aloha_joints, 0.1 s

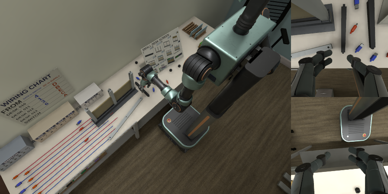R joints -49 9 120 9 -74 -85, 130 -257 84, -5 4 -100, 2 100 4, 45, tips 0 -31 145, 12 30 146, -12 30 146. L joints -8 4 103 2 -95 86, 376 265 120, 1 4 -100, -8 -100 -4, 37, tips 0 27 146, 12 -26 147, -12 -26 147. Torso joints 878. Base. Camera -95 694 1271, 32 -29 -90, -68 -74 0
[-0.133, 0.069, 1.791, 0.034, -1.651, 1.500, 0.29, 0.000, 0.027, 0.146, 0.012, -0.026, 0.147, -0.012, -0.026, 0.147, -0.848, 0.152, 2.102, 0.152, -1.297, -1.486, 0.35, 0.000, -0.031, 0.145, 0.012, 0.030, 0.146, -0.012, 0.030, 0.146, 0.878, 0.000, 0.000, 0.000]

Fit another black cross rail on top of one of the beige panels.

[-0.058, 0.015, 1.577, -0.026, -1.519, 1.541, 0.29, 0.000, 0.028, 0.145, 0.012, -0.026, 0.147, -0.012, -0.026, 0.147, -0.848, 0.151, 2.102, 0.152, -1.298, -1.486, 0.36, 0.000, -0.032, 0.145, 0.012, 0.031, 0.146, -0.012, 0.031, 0.146, 0.878, 0.000, 0.000, 0.000]
